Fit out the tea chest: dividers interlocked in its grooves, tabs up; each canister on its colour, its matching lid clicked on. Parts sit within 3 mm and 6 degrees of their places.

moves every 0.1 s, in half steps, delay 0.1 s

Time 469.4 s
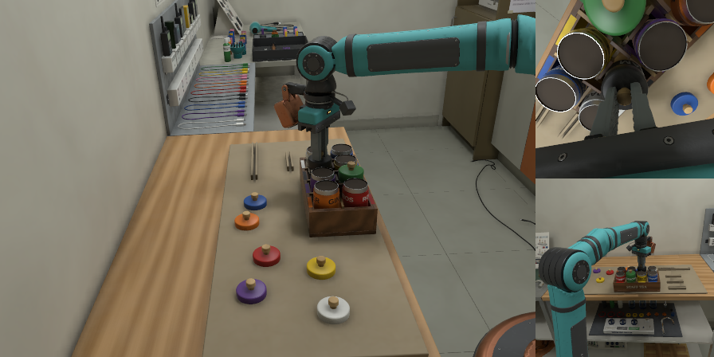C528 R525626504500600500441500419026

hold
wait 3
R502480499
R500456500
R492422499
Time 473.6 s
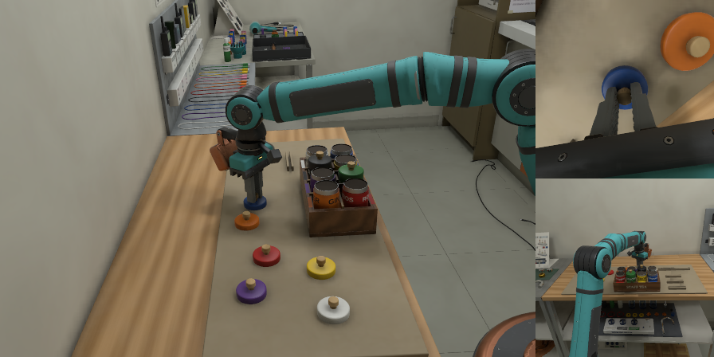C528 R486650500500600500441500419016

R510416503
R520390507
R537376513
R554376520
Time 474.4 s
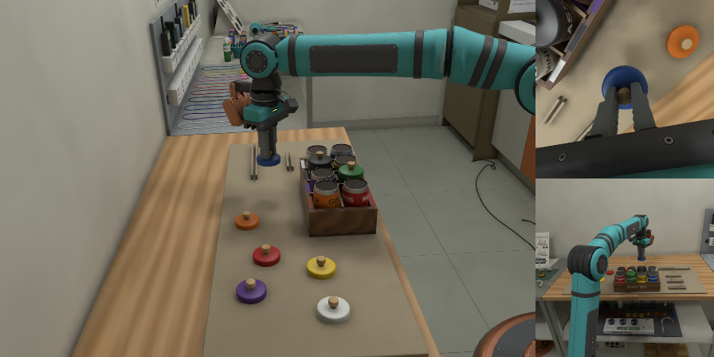C528 R497621504500600500441500419016

R626464546
R629478547
R632492547
R629502547
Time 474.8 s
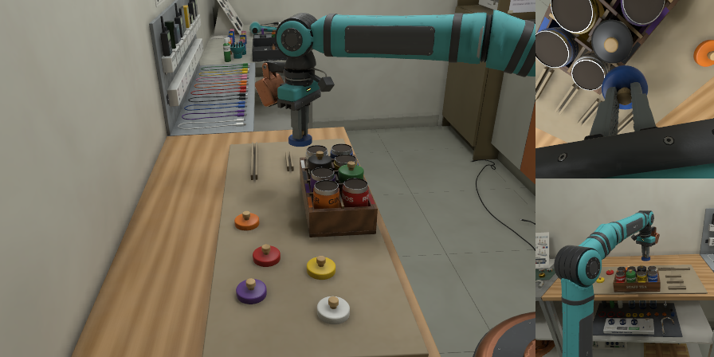C528 R517614512500600500441500419016

R615518542
R595532534
R563538521
R535536511
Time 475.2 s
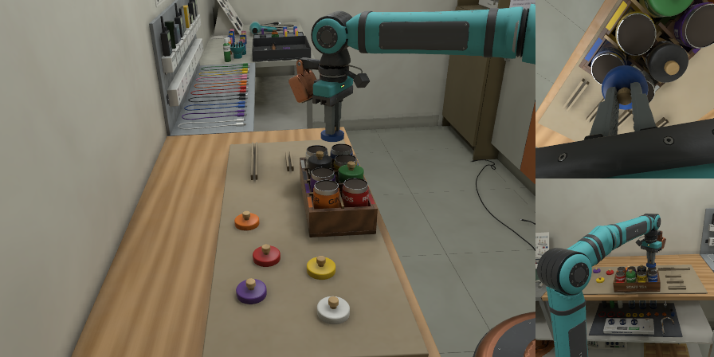C528 R538617519500600500441500419016

R517522503
hold
hold
hold
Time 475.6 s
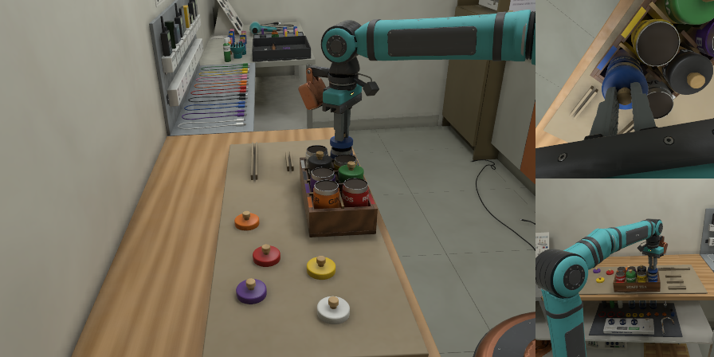C528 R541621520500600500441500419016

R502498499
hold
R502502499
R502508499
R502516499502500499500
R502520499
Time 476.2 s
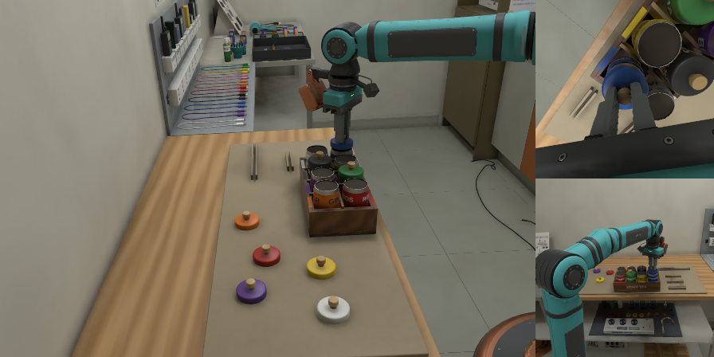C528 R541623520500600500441500419016

R502524499
R502526499
R502526499
R502524499
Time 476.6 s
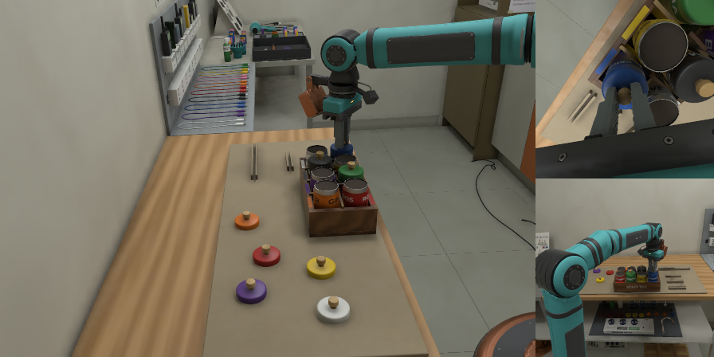C528 R541626520501600501441501419016

hold
R502516499
R502502499
R502490499
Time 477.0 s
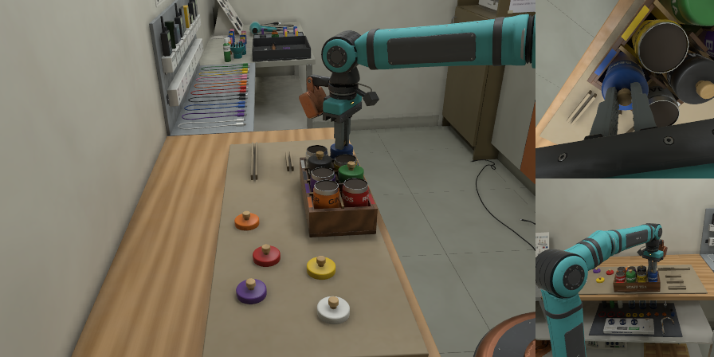C528 R541627520500600501441501419016

R502480499
R502474499
R504474499
hold
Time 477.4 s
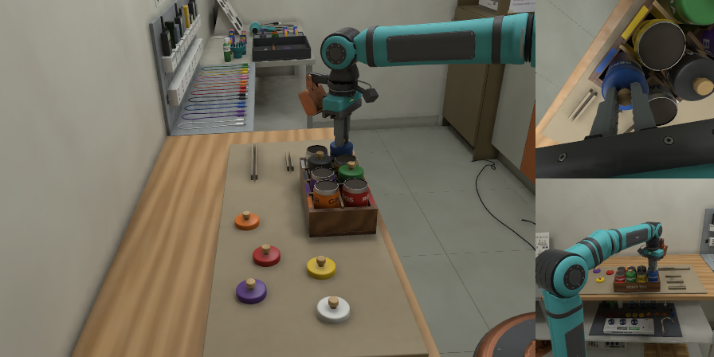C528 R541624520501600501441501419016

hold
R502494499
hold
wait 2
R502510499
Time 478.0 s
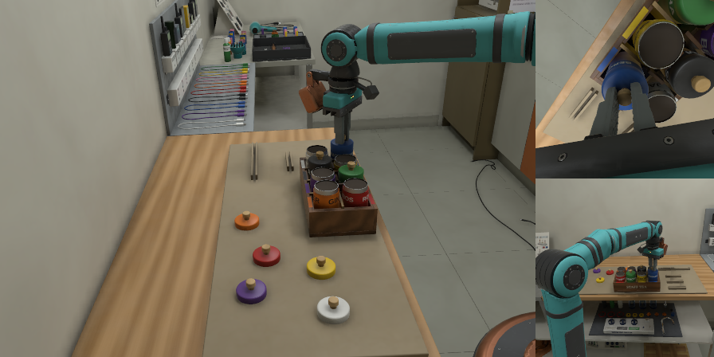C528 R541623520501600501441501419016

R502520499
R502522499
R502516499500500500518
hold
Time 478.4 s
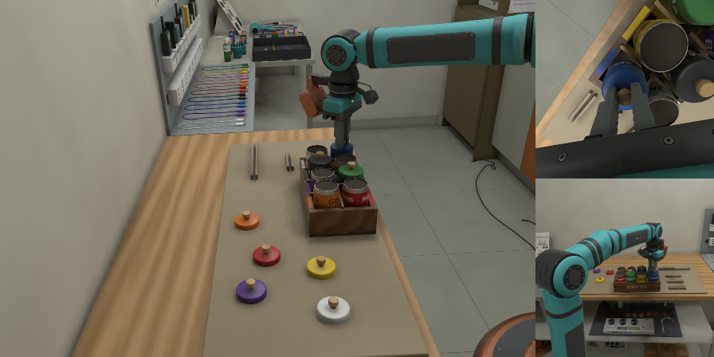C528 R541626520501600501441501419017

hold
hold
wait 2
R500480497
R500458497
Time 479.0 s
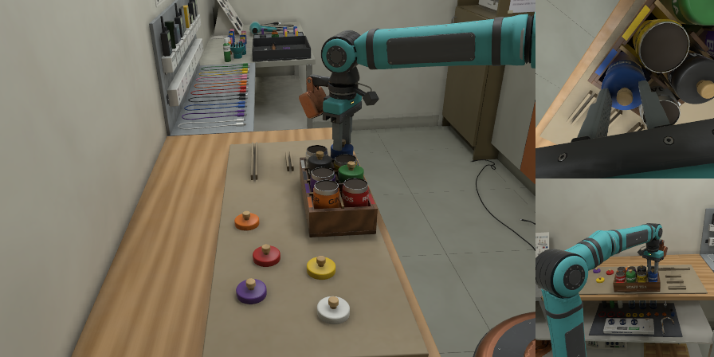C528 R541626520501600500441501419034

R495424494
R485406486500500500508
R455420466
R424448444
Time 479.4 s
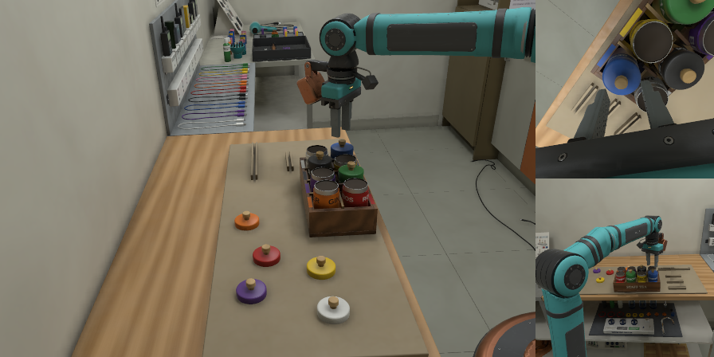C528 R539615519501600501441501419043

R401476426
R392490421
R391496419
R391498419
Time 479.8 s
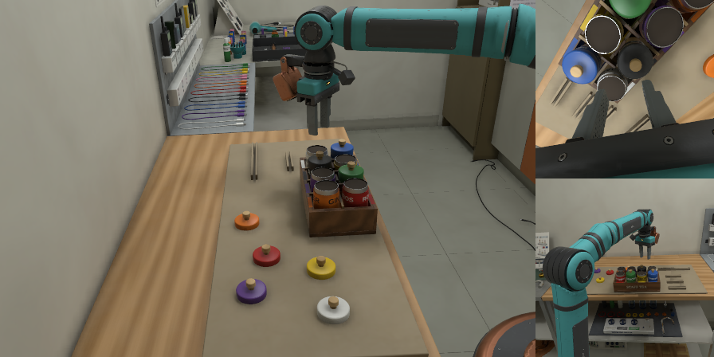C528 R523611508501600501441501419042

R390500417
R390502417500500503500
R390508417
R392518421
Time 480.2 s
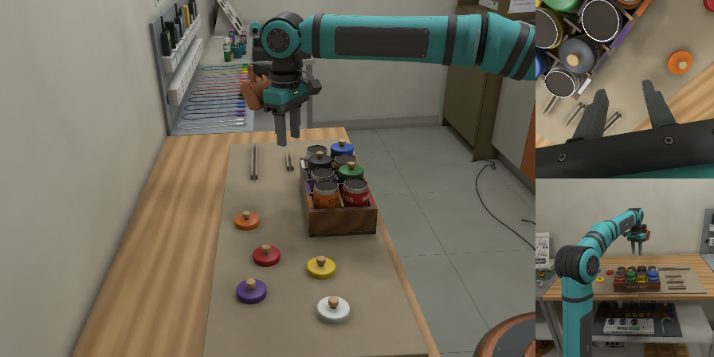C528 R503611494501600501441501419042

R397536424498500501500
R403554429
R422578441
R440598455
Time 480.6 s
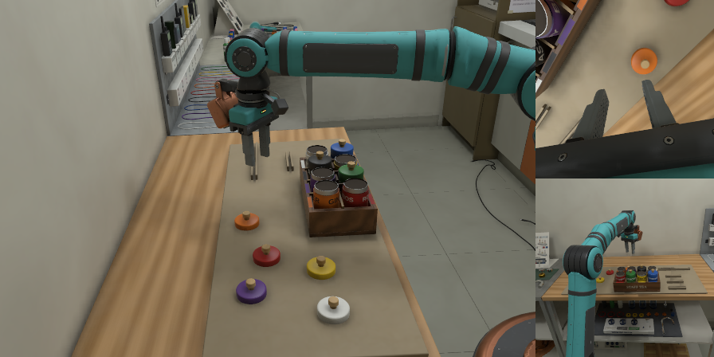C528 R486619482501600501441501419042

R465604473
R483598487
R495576494
R500552497
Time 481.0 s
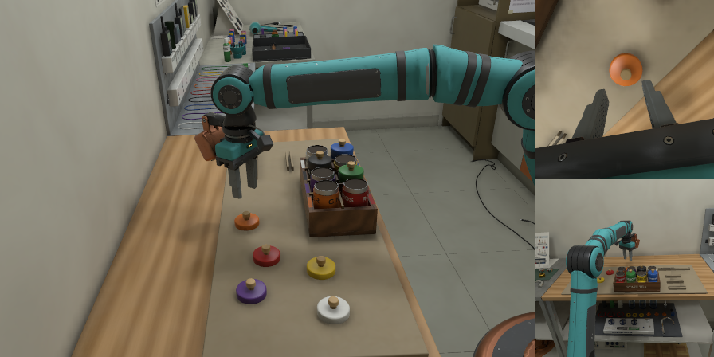C528 R482634478501600500441501419042

R502528499
hold
hold
hold
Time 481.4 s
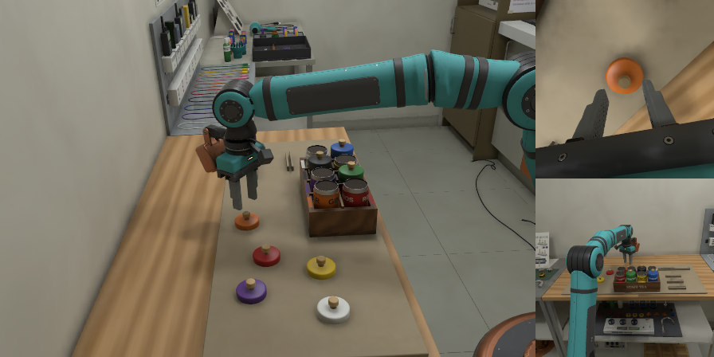C528 R481640478500600500441500419042

hold
hold
hold
R502498503
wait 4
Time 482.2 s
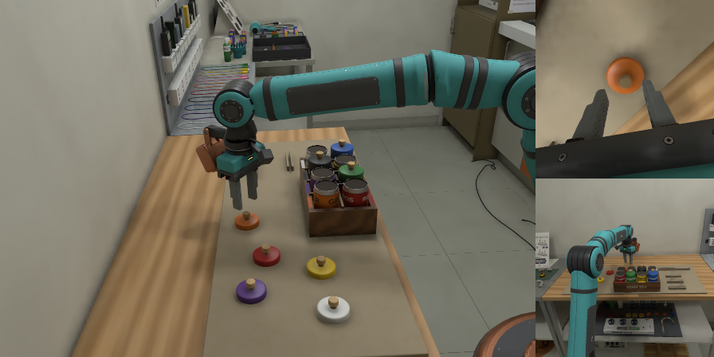C528 R481640479500600500441500419042

R502510499
R502524499
R501540502
R501546502
R503542500
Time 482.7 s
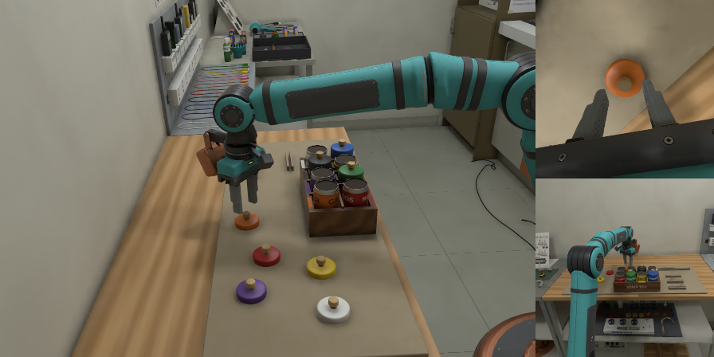C528 R481644479500600500441500419042

R503530500
R503516500
hold
hold
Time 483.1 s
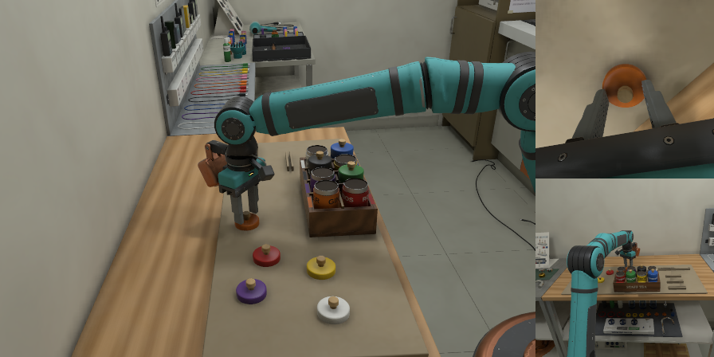C528 R481650479500600500441500419042

R502498499498500501460
R502498499498500501460
R502498499500500500465
hold
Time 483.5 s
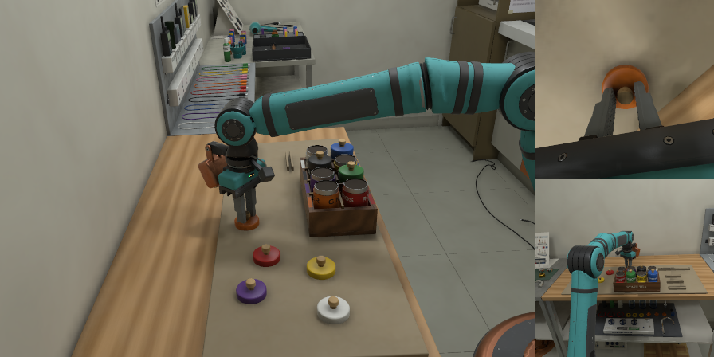C528 R481650479500600500441500419017

hold
hold
R501476502
R503450500
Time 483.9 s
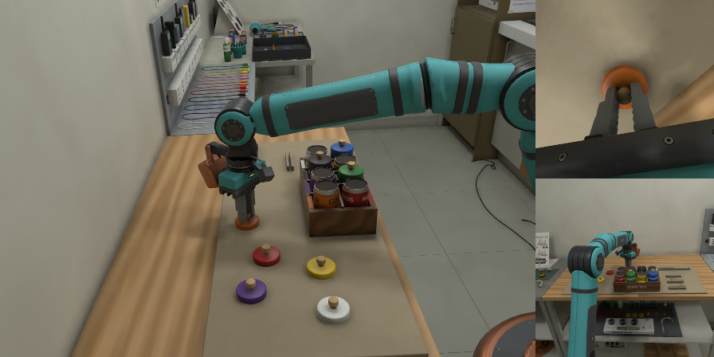C528 R481650479500600500441500419016

R510412500
R522386499
R548380494
R576390492
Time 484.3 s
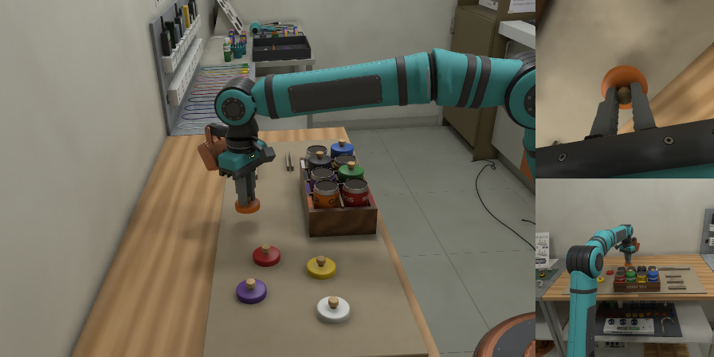C528 R484634478500600500441500419016

R605416487
R624438483
R636460482
R640476481
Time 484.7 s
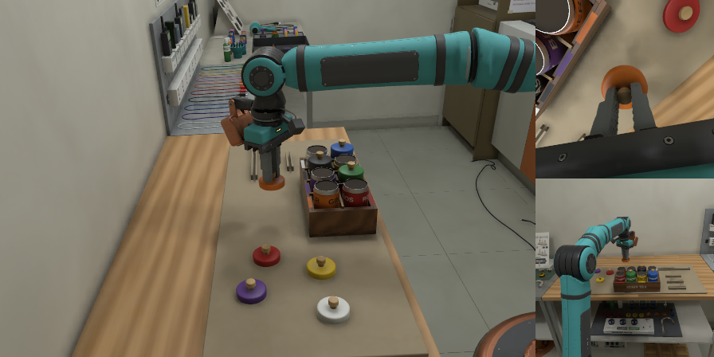C528 R500623476500600500441500419016

R633488484
R617494486
R589498489
R561500492
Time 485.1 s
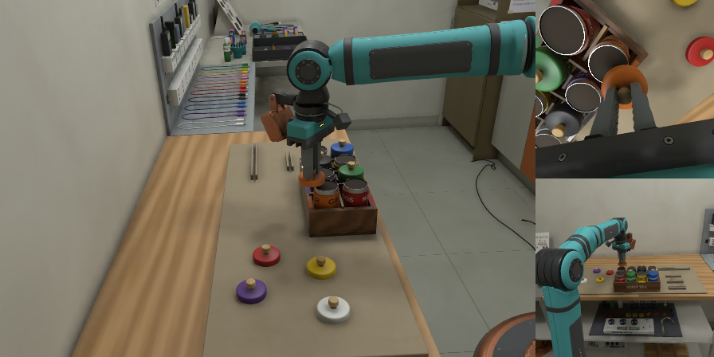C528 R520621474500600500441500419016

R536500496
hold
hold
hold
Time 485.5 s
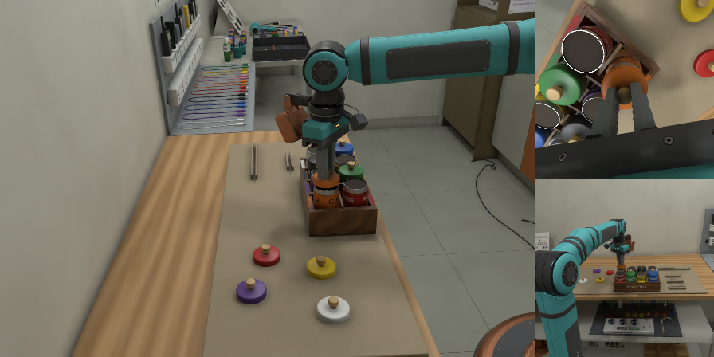C528 R526621473500600500441500419016

hold
R502504499
R502512499498500501500
R502518499
R503522500
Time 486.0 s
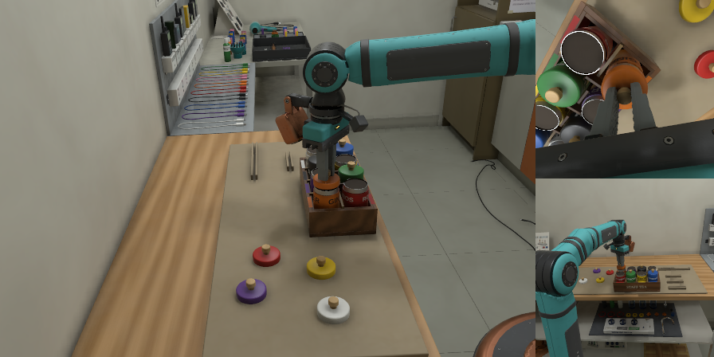C528 R526623473500600500441500419016

R503524500
R503526500
R503526500
R503526500
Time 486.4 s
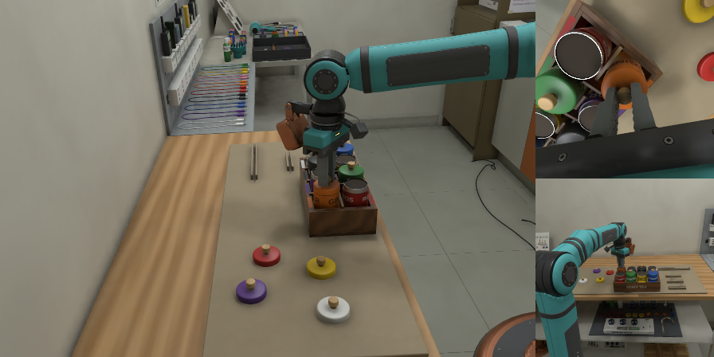C528 R526626473499600499441499419016

R500520500
R501510502
R501496502
R503484500
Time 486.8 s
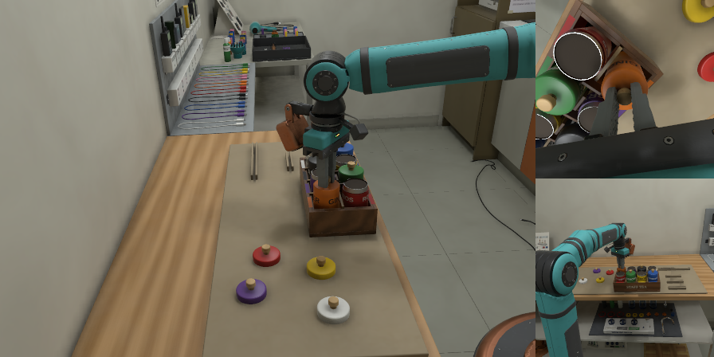C528 R526627473500600499441499419016

R503478500
R504472499
hold
hold
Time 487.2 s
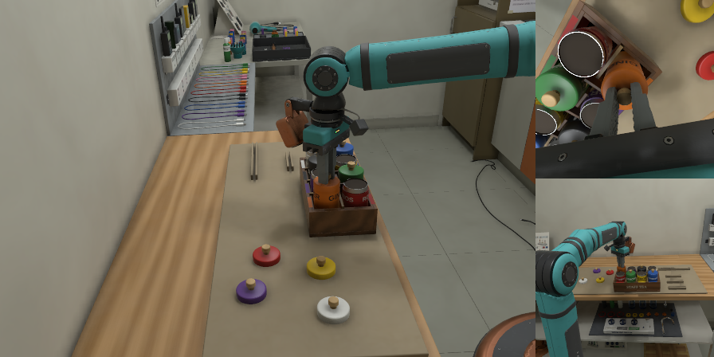C528 R526624473500600499441500419016

hold
hold
R502508499
R502518499
R502520499
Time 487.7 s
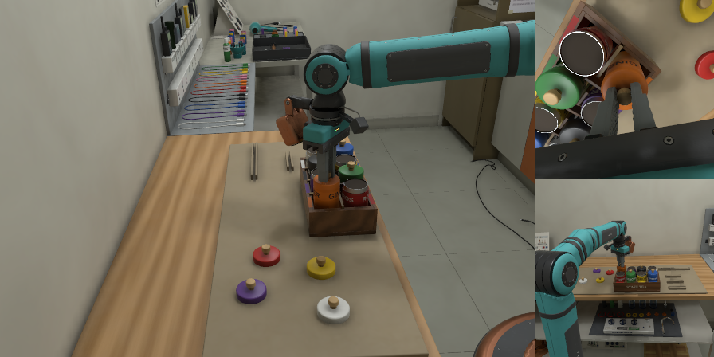C528 R526624473500600499441500419016

R501516502500500500518
hold
R503502500
hold
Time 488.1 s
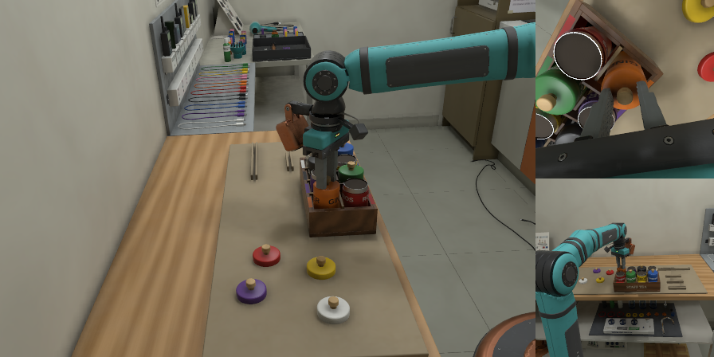C528 R526627473500600500441500419034

hold
hold
R502480499
R502458499
R501424492
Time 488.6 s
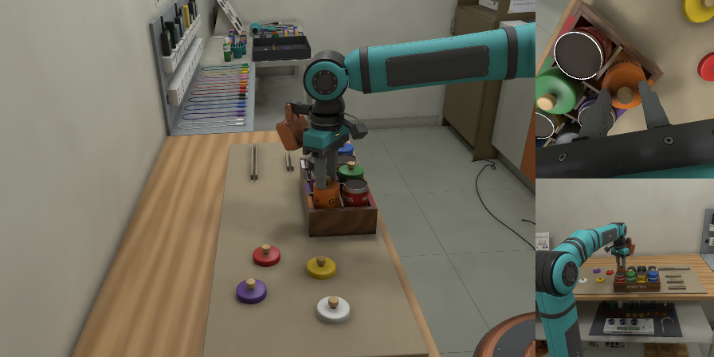C528 R526625473500600500441500419034

R499404478500500500508
R495420442
R487450405
R482482377
